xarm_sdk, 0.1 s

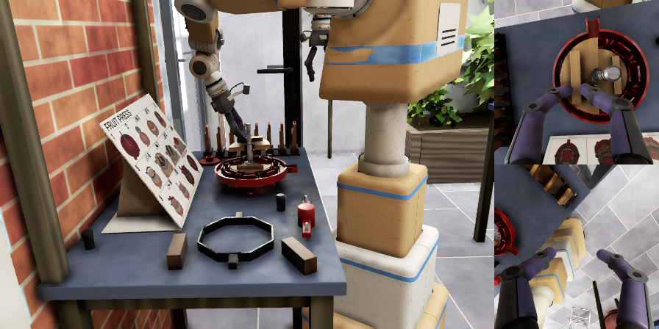R 313 -243 277, 0 2 -100, -23 -97 -2, 58, tips 0 -38 146, 0 37 147. L 388 91 140, -29 -30 -91, -52 85 -11, 8, tips 0 12 146, 0 -12 146. Base. Camera -322 982 441, 59 -74 -32, -80 -60 -5
right.set_servo_cartesian([313.0, -243.1, 277.4, -178.7, 0.3, -13.4])
right.set_gripper_position(393)
right.move_thumb(0.0, -37.8, 146.4)
right.move_index(0.0, 37.2, 146.5)
left.set_servo_cartesian([388.1, 90.7, 140.1, -173.1, -23.4, -151.0])
left.set_gripper_position(52)
left.move_thumb(0.0, 11.9, 145.6)
left.move_index(0.0, -12.4, 146.0)
base.move(0.0, 0.0, 0.0)

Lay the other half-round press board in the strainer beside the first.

right.set_servo_cartesian([313.0, -245.4, 275.8, -179.7, -0.1, -13.8])
right.set_gripper_position(391)
right.move_index(0.0, 37.4, 146.5)
left.set_servo_cartesian([387.7, 91.2, 112.4, -179.5, -20.3, -146.1])
left.set_gripper_position(0)
left.move_thumb(0.0, -12.1, 132.6)
left.move_index(0.0, 21.6, 125.0)
